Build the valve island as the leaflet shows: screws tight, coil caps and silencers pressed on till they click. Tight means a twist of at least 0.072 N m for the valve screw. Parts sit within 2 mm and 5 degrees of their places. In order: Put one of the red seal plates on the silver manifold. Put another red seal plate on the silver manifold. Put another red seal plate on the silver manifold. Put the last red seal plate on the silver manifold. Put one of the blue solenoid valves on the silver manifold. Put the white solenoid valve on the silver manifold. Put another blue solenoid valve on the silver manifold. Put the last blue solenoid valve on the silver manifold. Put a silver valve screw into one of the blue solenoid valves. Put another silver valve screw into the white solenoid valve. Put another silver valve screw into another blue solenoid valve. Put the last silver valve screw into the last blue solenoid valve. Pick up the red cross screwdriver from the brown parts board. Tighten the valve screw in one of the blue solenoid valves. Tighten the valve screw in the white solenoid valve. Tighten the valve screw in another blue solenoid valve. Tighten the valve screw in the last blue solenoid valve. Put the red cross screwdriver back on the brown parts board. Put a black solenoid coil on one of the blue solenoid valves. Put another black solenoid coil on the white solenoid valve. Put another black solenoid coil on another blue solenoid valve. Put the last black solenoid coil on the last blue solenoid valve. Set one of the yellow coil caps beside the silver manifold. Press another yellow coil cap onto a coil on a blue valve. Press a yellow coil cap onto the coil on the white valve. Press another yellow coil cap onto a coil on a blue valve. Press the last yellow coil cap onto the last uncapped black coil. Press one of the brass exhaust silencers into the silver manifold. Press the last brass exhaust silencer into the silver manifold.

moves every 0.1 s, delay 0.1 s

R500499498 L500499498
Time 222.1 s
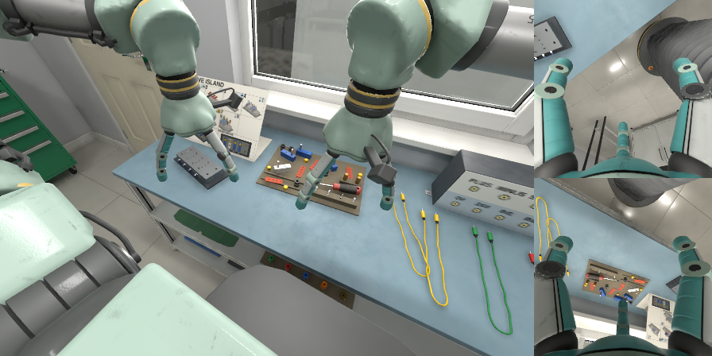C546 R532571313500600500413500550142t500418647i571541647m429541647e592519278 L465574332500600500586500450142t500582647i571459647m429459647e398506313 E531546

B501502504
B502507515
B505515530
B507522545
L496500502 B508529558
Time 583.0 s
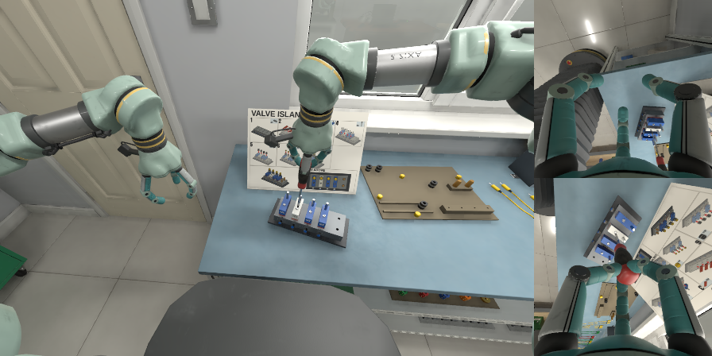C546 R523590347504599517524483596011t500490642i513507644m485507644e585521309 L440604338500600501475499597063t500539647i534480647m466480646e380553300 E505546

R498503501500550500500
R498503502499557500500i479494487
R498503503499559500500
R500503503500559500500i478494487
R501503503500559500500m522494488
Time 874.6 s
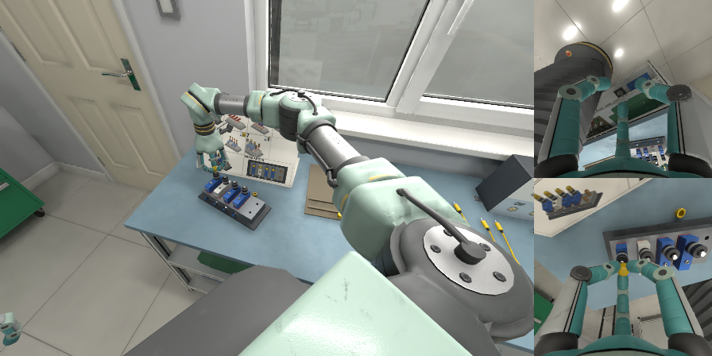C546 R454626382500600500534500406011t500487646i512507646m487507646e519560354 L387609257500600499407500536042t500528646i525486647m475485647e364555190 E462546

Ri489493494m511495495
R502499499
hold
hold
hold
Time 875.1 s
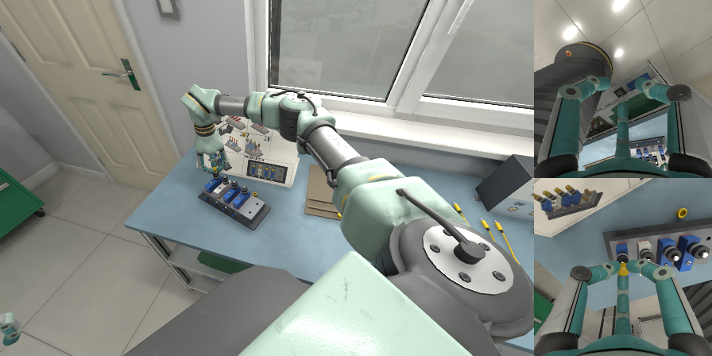C546 R453626382500600500534500406011t500487646i512507646m487507646e519561354 L387609257500600499407500536042t500528646i525486647m475485647e364556191 E462546

hold
hold
hold
R502499499
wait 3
R502499500
R501500501498500499500
R500501501497500498500
R499501500
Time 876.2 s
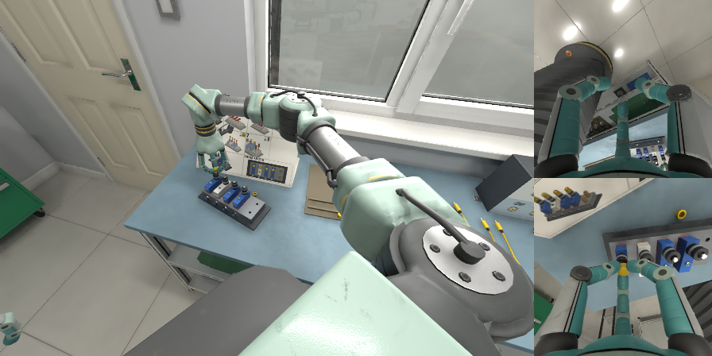C546 R454626383501600499534499406011t500487646i512507646m487507646e519561354 L387609257500600499407500536042t500528646i525486647m475485647e364556191 E462546

R500500499499500499500
R501501499
R501503499
R501505499
R501506499
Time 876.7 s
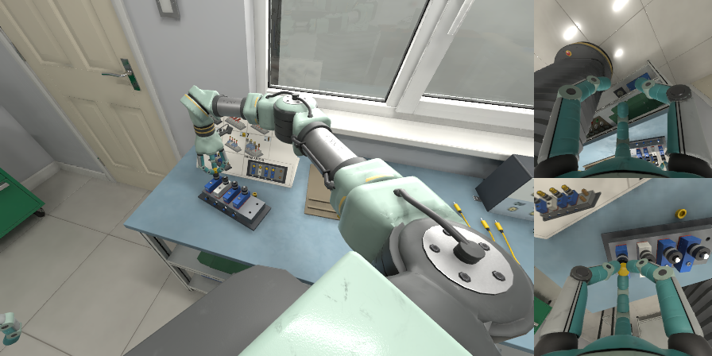C546 R453628383502600497534497406011t500487646i512507646m487507646e516561354 L387609257500600499407500536042t500528646i525486647m475485647e364556191 E462546

R502506499
R502505499
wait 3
R502499500
R502498500
hold
R502498499
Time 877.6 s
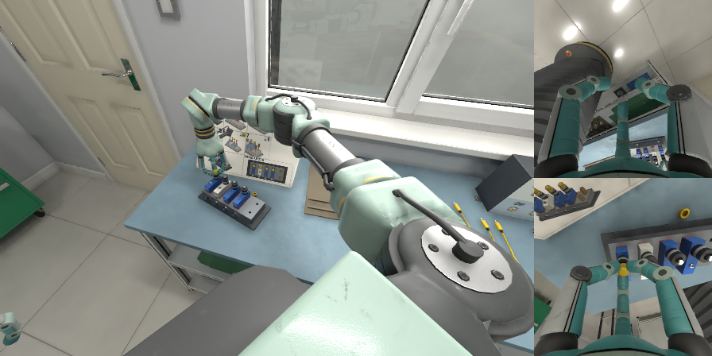C546 R453629383502600497534497406011t500487646i512507646m487507646e516562354 L387609257500600499407500536042t500528646i525486647m475485647e364556191 E462546

Ri489494494m511494494
hold
hold
R502497499
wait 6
R502498499
hold
hold
hold
Rt500505498i493497497m507496497
Rt500501500i499499500m501499500
Rt500499500i501501500m499501500
Rt500498500i502501500m498501500
Rt500497499i503502499m497502499
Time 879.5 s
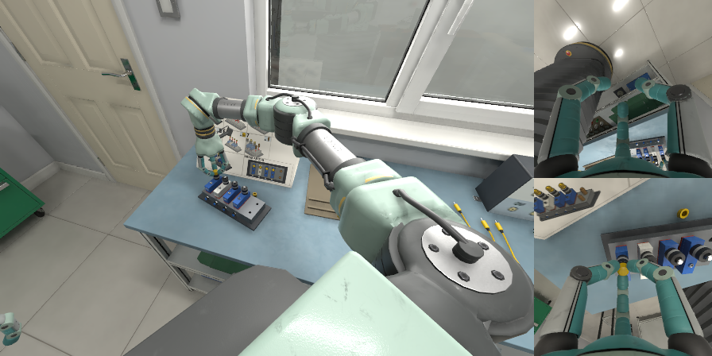C546 R453629383502600497534497406014t500486647i513508647m486508647e516562354 L387609257500600499407500536042t500528646i525486647m475485647e364555190 E462546

R501499499t500494499i505503499m495503499
Rt500493500i506503500m495503500
hold
hold
hold
